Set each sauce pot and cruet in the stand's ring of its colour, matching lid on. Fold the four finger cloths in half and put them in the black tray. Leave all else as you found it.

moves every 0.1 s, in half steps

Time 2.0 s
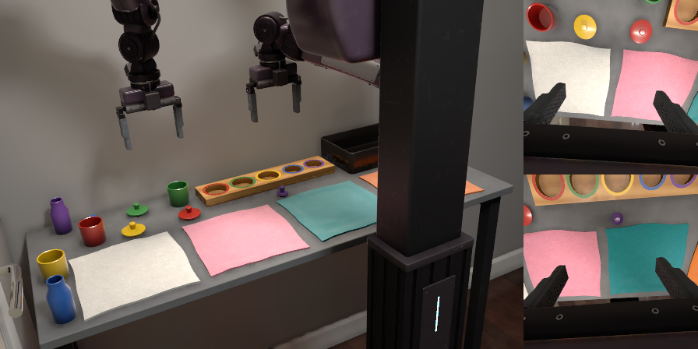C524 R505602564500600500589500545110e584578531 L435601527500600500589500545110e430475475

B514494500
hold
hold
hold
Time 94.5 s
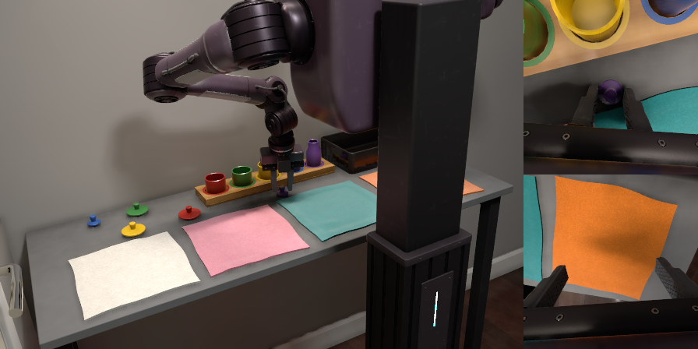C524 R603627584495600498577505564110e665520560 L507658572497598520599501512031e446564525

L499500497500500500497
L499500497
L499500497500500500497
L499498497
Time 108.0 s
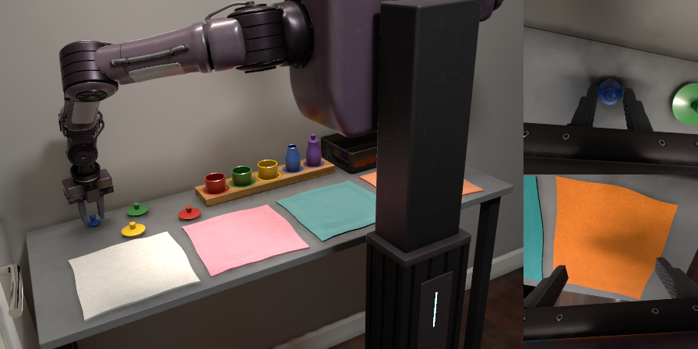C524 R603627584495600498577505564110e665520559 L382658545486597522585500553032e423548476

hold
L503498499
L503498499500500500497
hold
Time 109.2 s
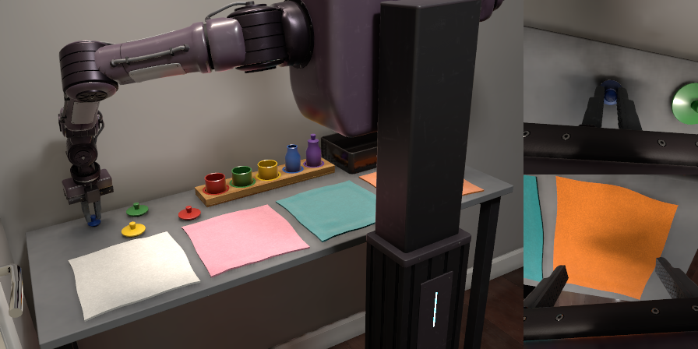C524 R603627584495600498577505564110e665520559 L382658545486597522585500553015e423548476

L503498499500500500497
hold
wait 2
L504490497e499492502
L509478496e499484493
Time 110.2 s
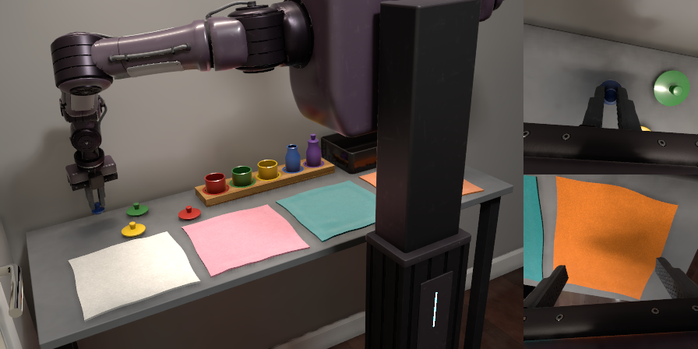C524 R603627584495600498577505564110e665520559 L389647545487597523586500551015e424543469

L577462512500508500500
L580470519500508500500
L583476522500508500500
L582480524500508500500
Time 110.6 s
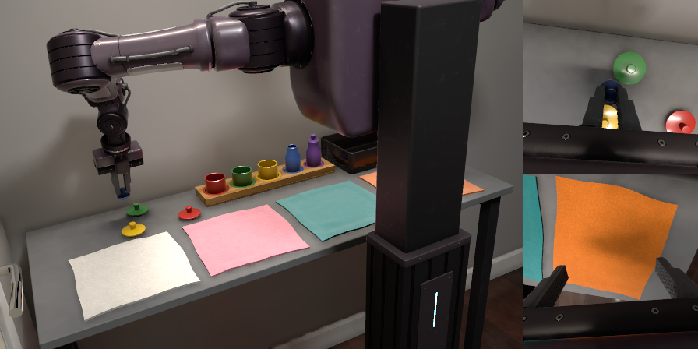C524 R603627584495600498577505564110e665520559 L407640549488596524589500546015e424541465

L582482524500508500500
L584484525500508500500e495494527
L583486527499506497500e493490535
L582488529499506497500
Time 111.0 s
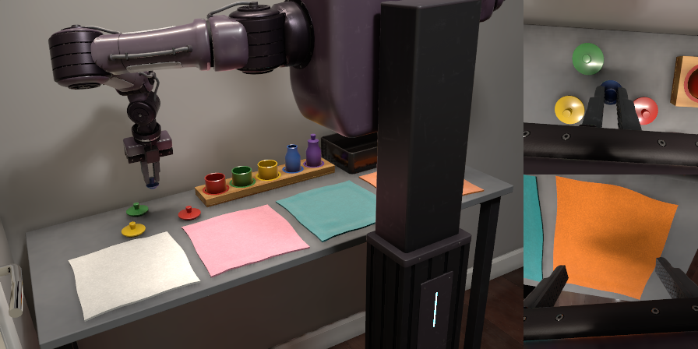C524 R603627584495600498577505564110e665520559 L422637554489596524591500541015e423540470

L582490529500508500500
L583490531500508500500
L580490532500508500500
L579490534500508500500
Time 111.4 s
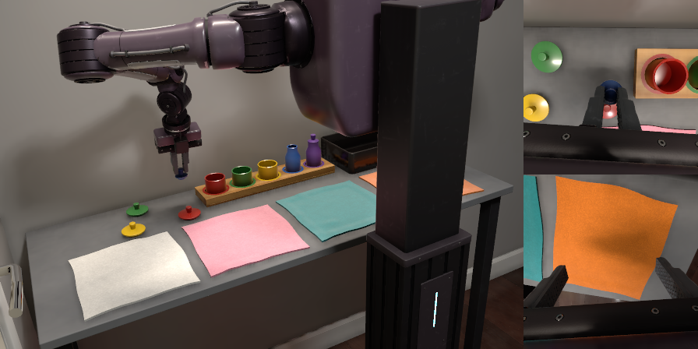C524 R603627584495600498577505564110e665520559 L441635561491597524593500536015e423541481

L578488536500508500500e505494570
L580488537501508498500e510490573
L577488537500508500500
L577490537500510500500
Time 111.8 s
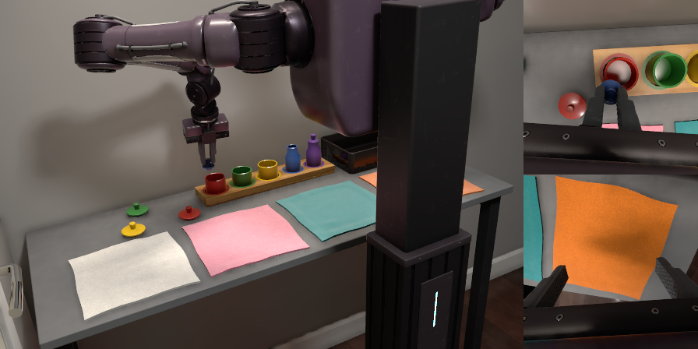C524 R603627584495600498577505564110e665520559 L460632570492597525596500529015e425540496

L577490539501510498500
L577490539500508500500
L576490541500508500500
L576490541500508500500e538496576
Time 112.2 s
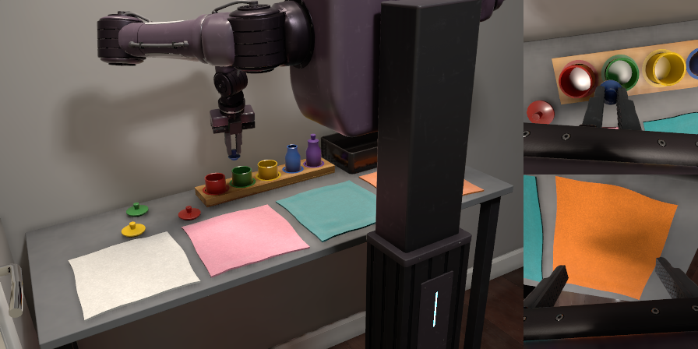C524 R603627584495600498577505564110e665520559 L475631579494597525597500523015e432541513

L574490540500508500500e544494572
L576492541502510501500e548500568
L576494541503510499500e552506560
L574496540501508498500e553502559
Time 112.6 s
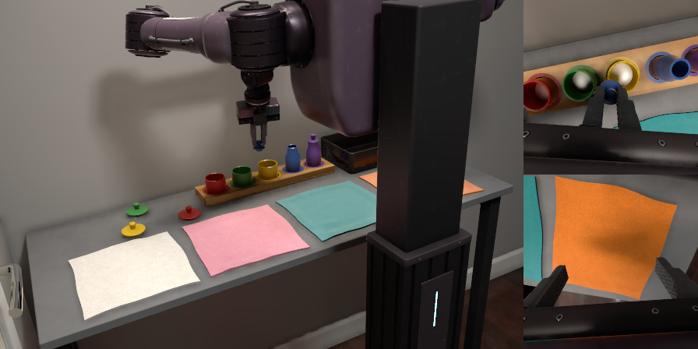C524 R603627584495600498577505564110e665520559 L492629588496597526599500516015e442540528

L574496540500508500500
L572498539500508500500
L568500535501506498500
L556506527501504498500
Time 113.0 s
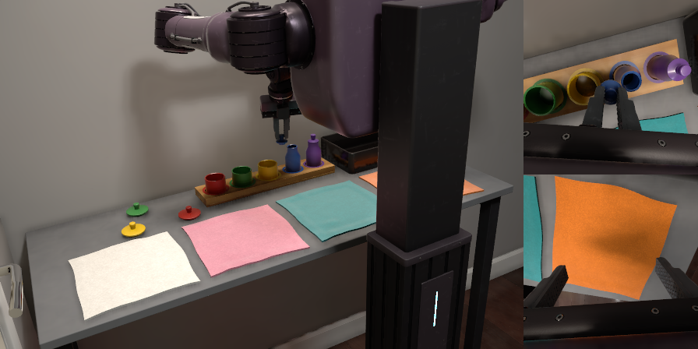C524 R603627584495600498577505564110e665520559 L509629598497597525599500511015e455542539

L540504518502504501500
L524502510
hold
hold
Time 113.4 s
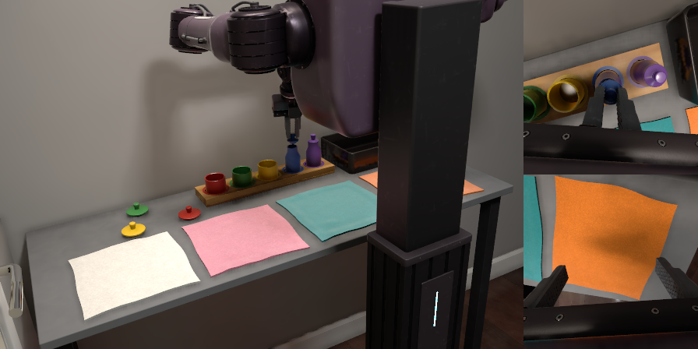C524 R603627584495600498577505564110e665520559 L517630602497597526600500509015e461543543

L498498499
hold
L499500497
L499502497
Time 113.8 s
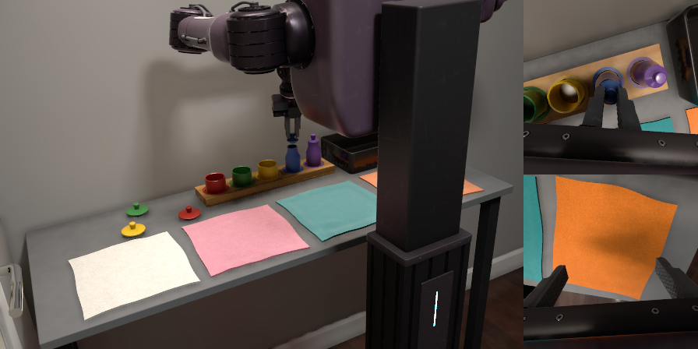C524 R603627584495600498577505564110e665520559 L516630602498597526600500509015e461543543

L497506496
L497508496
L496508498
L496506498
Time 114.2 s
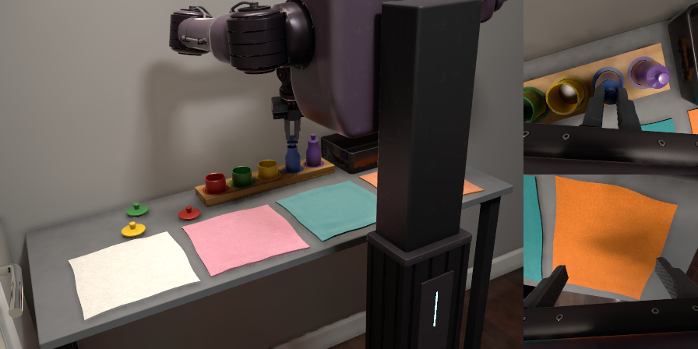C524 R603627584495600498577505564110e665520559 L516632602498597526600500509015e461544543

L497506496
L500508496
L500508496
L499508497
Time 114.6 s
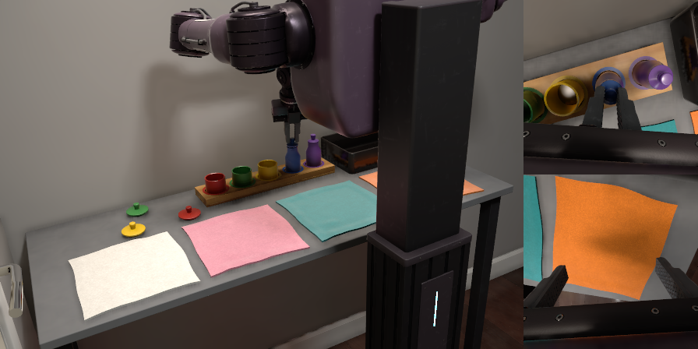C524 R603627584495600498577505564110e665520559 L516634602498597526600500509015e461545543

L499508497e505498503
L499508497
L499508497
L499498497
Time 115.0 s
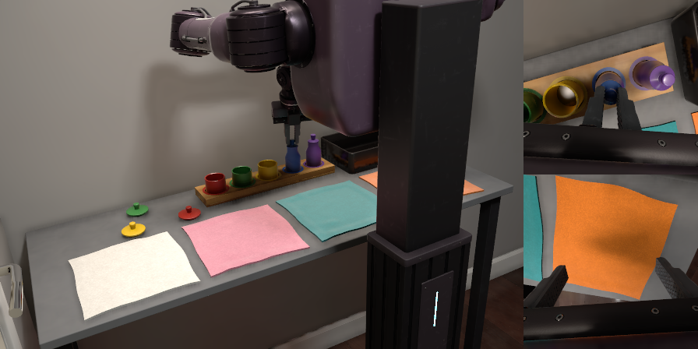C524 R603627584495600498577505564110e665520559 L516635602498596526600500509015e461544543

hold
hold
hold
hold
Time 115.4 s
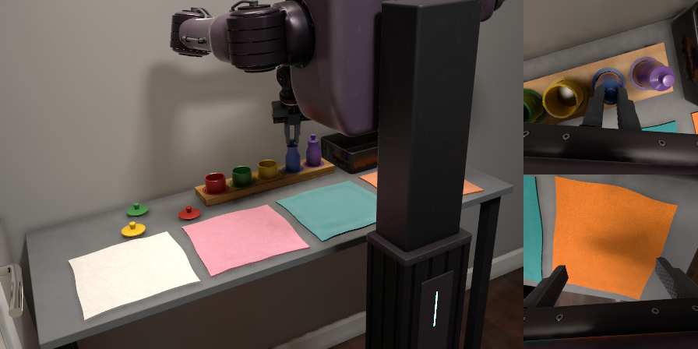C524 R603627584495600498577505564110e665520559 L516635602498597526600500509015e461544543

hold
L499498497500500500517
hold
R499498497
hold
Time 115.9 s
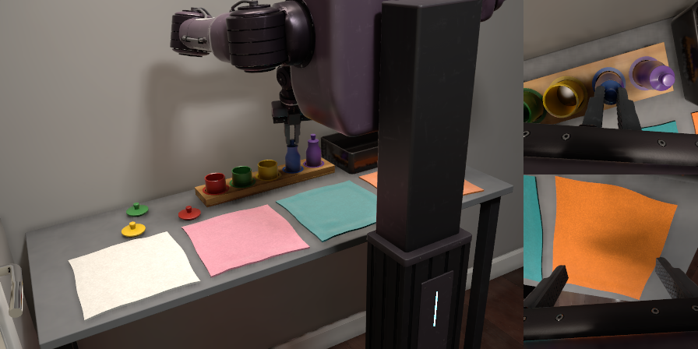C524 R603627584495600498577505564110e665520559 L516635602498597526600500509015e461544543

hold
hold
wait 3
L497500496
L496500495
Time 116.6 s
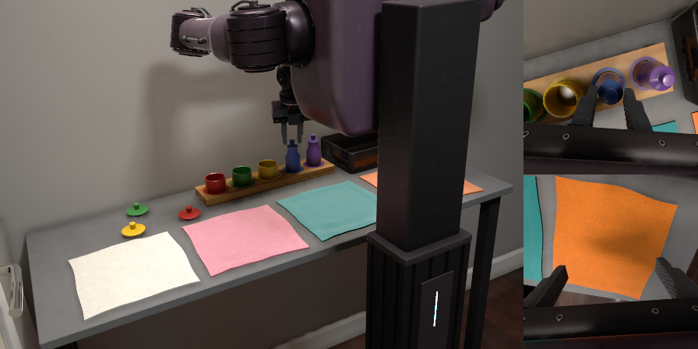C524 R603627584495600498577505564110e665520559 L516635602498597526600500509032e461544543

hold
hold
hold
L501490494
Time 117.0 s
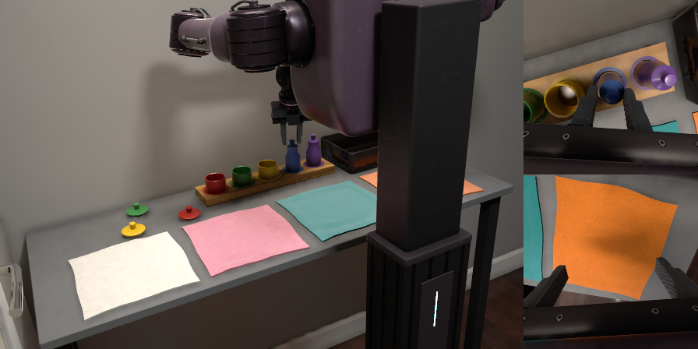C524 R603627584495600498577505564110e665520559 L516635602498597526600500509032e461544543

L501480489
L498468479
L491462466500498500500
L467474451500494500500
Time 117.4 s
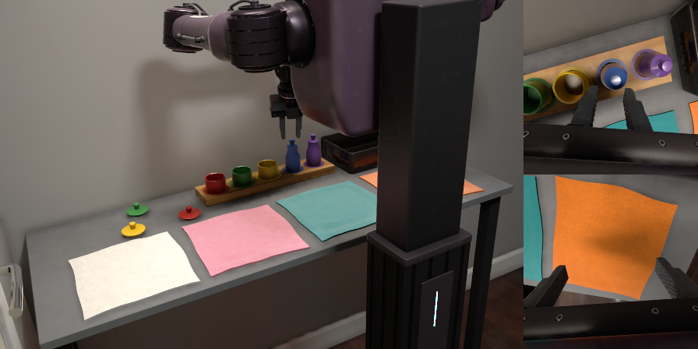C524 R603627584495600498577505564110e665520559 L514628597497596526600500510032e458542541

L445492445498490499500
L434500444498488499500e441494456
L429500446498488499500e442492450
L430500448498488499500e449496447
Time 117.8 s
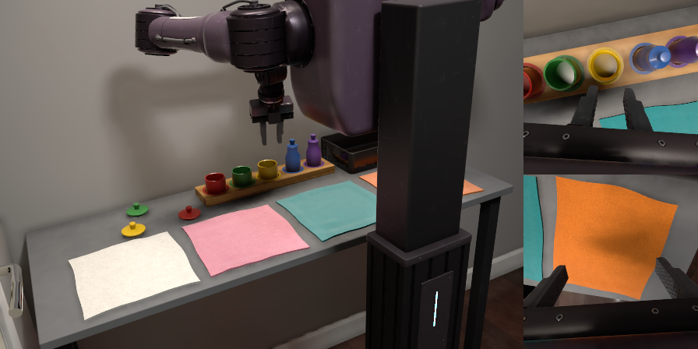C524 R603627584495600498577505564110e665520559 L501628586496597525598500517032e445540531

L430500448498488499500e447498441
L430500448498488499500e451500437
L430502448498488499500e455498434
L430504448498490499500
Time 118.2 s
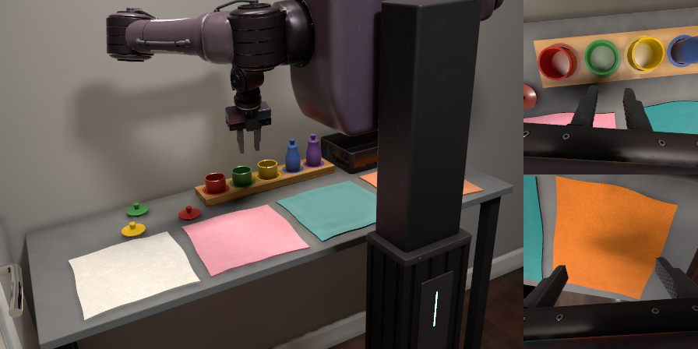C524 R603627584495600498577505564110e665520559 L486628575495597523596499527032e434540516

L429506450499490502500
L428508447499490502500
L430510448498490499500
L432510449498490499500
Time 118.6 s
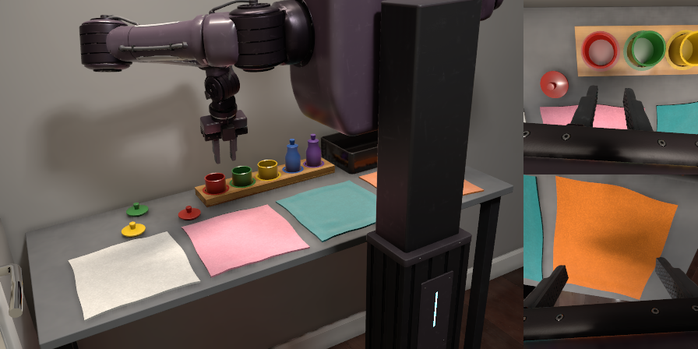C524 R603627584495600498577505564110e665520559 L468630563493597522594499535032e426541499

L429512450498492499500e482496421
L429514450500492500500
L431512451500490500500
L431514451498490499500
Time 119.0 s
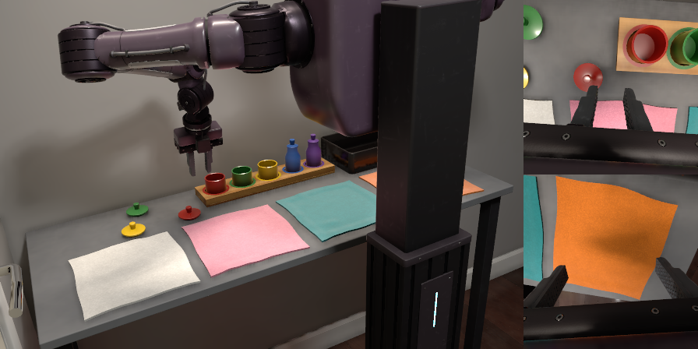C524 R603627584495600498577505564110e665520559 L455633554492597521591499540032e423541480

L428514452498492499500
L429514455500492500500
L429514455499492502500
L428514456499492502500
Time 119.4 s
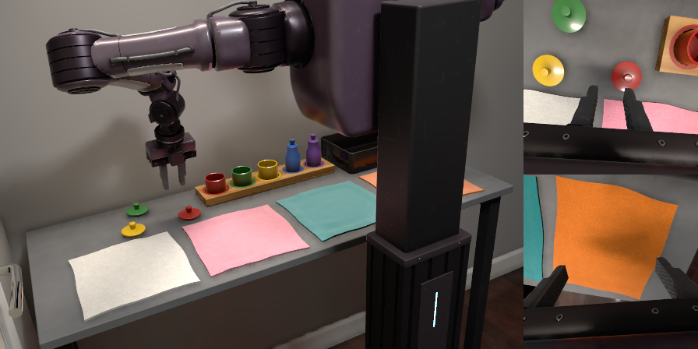C524 R603627584495600498577505564110e665520559 L439637543491598519589499546032e424541464

L427514458500492500500
L427516458498494499500
L429516459498494499500
L436516463500494500500
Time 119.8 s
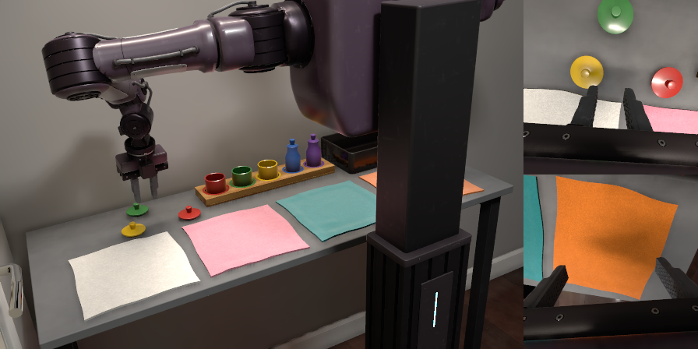C524 R603627584495600498577505564110e665520559 L422640534490598518586499551032e427541454

L447514468
L463508476499496502500
L478504486
L490502493
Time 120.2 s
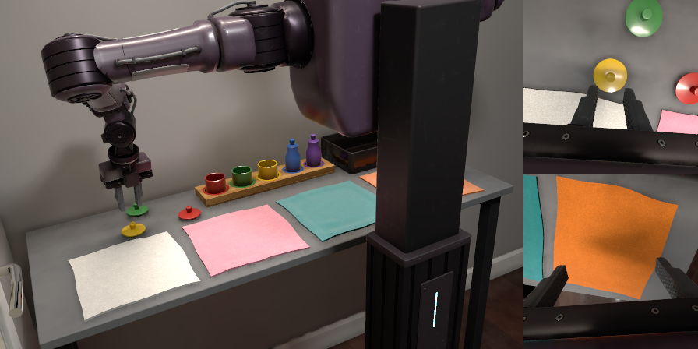C524 R603627584495600498577505564110e665520559 L413643529489598518585500553032e428541451

hold
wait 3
L503498499
L504498500
hold
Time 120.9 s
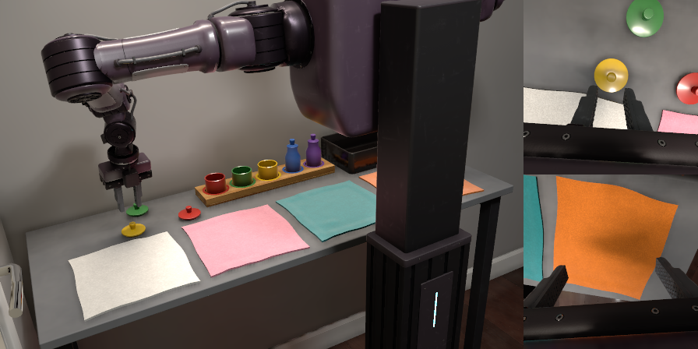C524 R603627584495600498577505564110e665520559 L413643529489598517585500553032e428541451

hold
hold
L500502500
L500506500
L500514500
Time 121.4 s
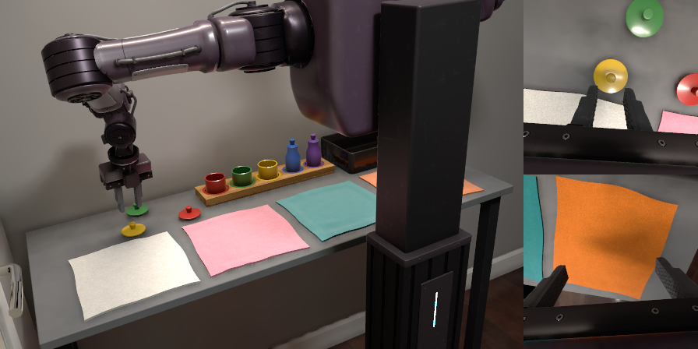C524 R603627584495600498577505564110e665520559 L413643530489598517585500553032e428541451

L498522504
L499526506
L497530505
L497532505
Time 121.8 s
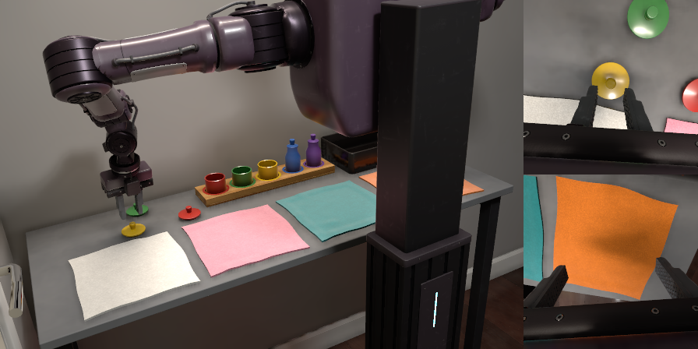C524 R603627584495600498577505564110e665520559 L412649530489598517585500553032e426543455

L498530504e492502525
L498526504
L497522505
L502518501
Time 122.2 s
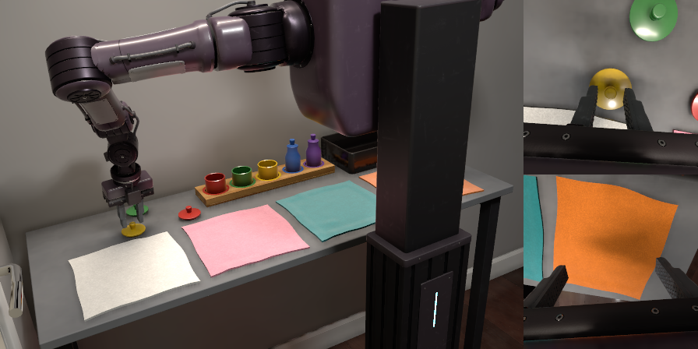C524 R603627584495600498577505564110e665520559 L412656532489598517585500553032e425544460

L500508500
L500502500
hold
hold
L501498498500500500497
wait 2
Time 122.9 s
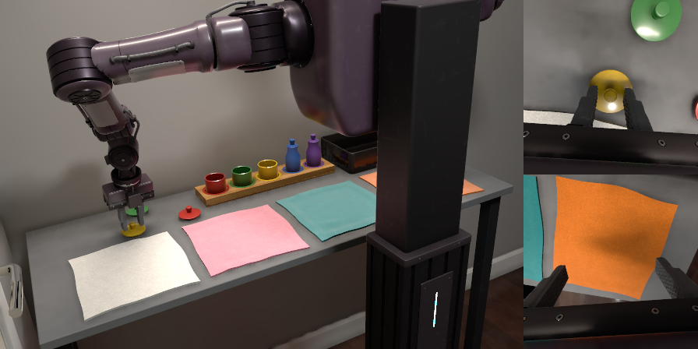C524 R603627584495600498577505564110e665520559 L411658532489598517585500553032e425544461

hold
hold
L501498498502500501497
hold
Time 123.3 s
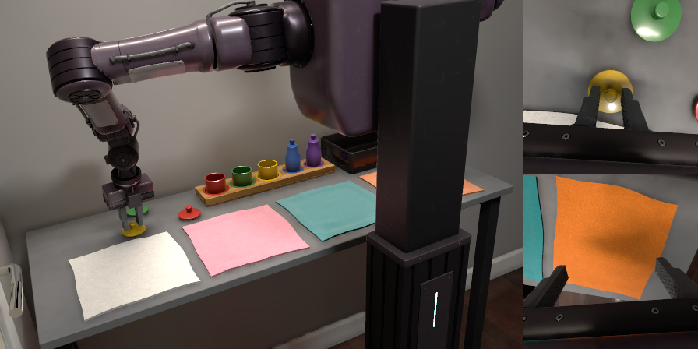C524 R603627584495600498577505564110e665520559 L411658532489598518585500553026e425544460

L503498499500500500497
hold
L500498500500500500497
hold
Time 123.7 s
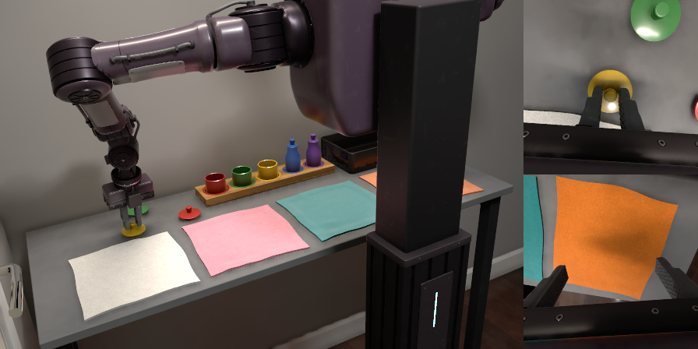C524 R603627584495600498577505564110e665520559 L411657532489598518585500553020e425544460

L501500498500500500497
hold
L503498499500500500497
hold
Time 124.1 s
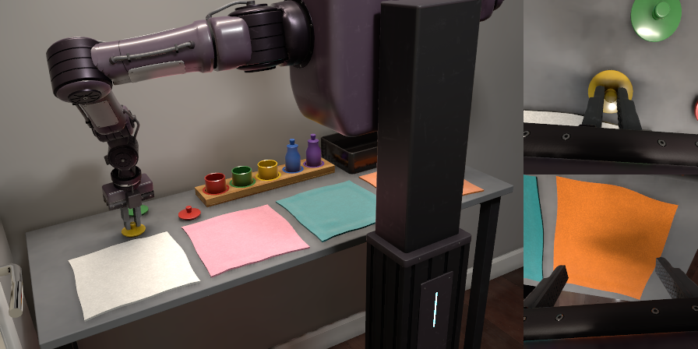C524 R603627584495600498577505564110e665520559 L411658532489598518585500553015e425544460

L501498498500500500497
hold
hold
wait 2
L504490500
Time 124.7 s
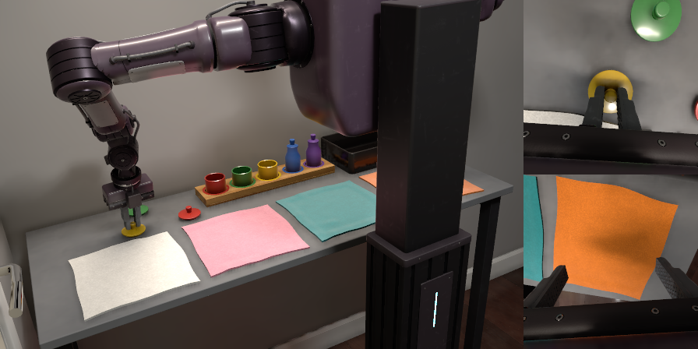C524 R603627584495600498577505564110e665520559 L411657532489598517585500553015e425544460

L507480504
L512464506500502500500
L521452511
L535450520500504500500
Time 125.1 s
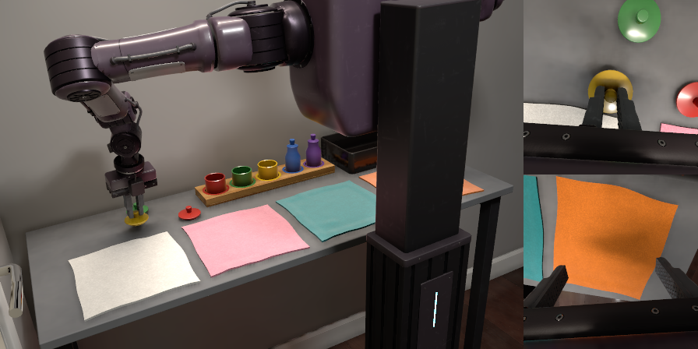C524 R603627584495600498577505564110e665520559 L414651534489598518585500552015e426543458

L549454532500506500500
L556462540500508500500
L558470545500508500500
L559476546500508500500e489494548
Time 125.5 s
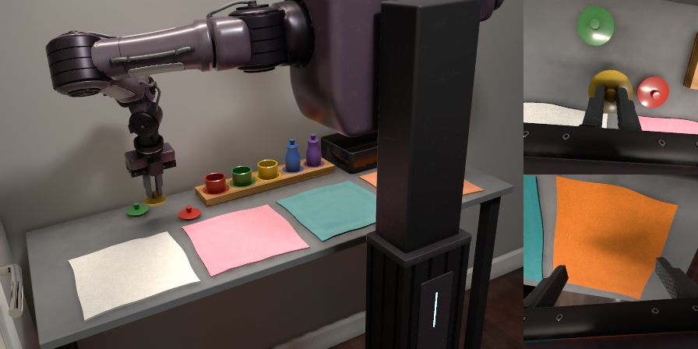C524 R603627584495600498577505564110e665520559 L427642544491598518588500547015e424542463

L560480544500510500500
L562482545500510500500
L562486545500508500500
L561488547500508500500
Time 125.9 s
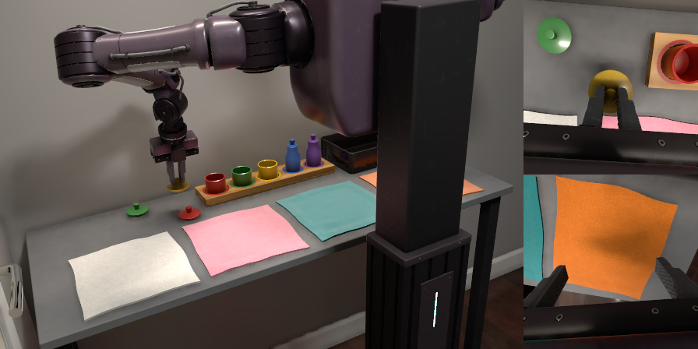C524 R603627584495600498577505564110e665520559 L439638553491598519591500541015e423541475

L562490545500510500500
L564492546501510498500e506498571
L565496545501508498500e506494571
L565496545500508500500
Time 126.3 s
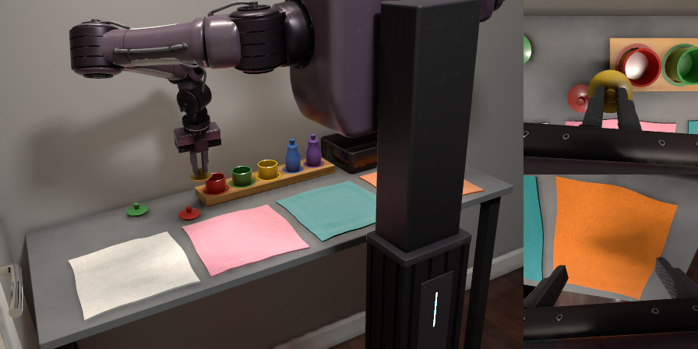C524 R603627584495600498577505564110e665520559 L455637565493598519594500534015e424541490

L564498542500510500500
L564498542500510500500
L564498542502508501500
L566498543503508499500
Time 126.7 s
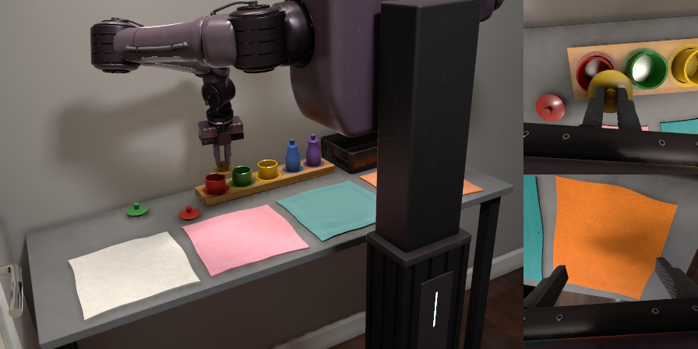C524 R603627584495600498577505564110e665520559 L469637575494598520596500528015e428543506

L566498543501510498500e532502566
L565498540500510500500e539498569
L565498540500508500500
L565500540500506500500
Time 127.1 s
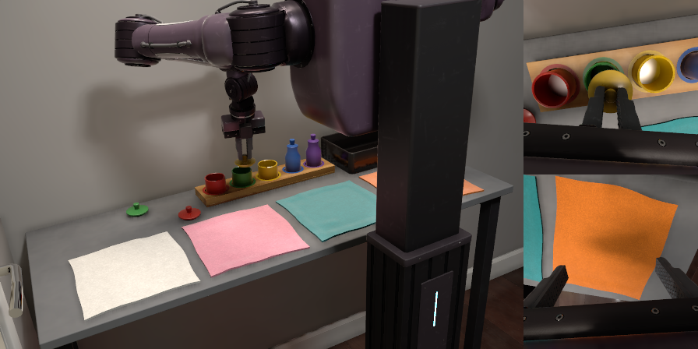C524 R603627584495600498577505564110e665520559 L484637585496598520598500521015e436543520

L563500539500506500500
L557504534500506500500
L548506529503504499500
L533506519503502499500
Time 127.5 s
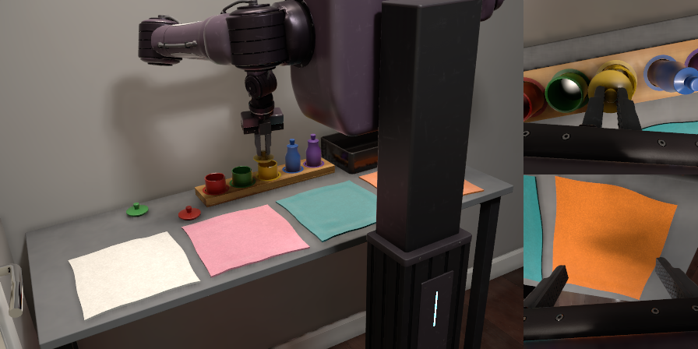C524 R603627584495600498577505564110e665520559 L496638593497598521598499518015e445546531

L520504510500502500500
hold
hold
L499498497
hold
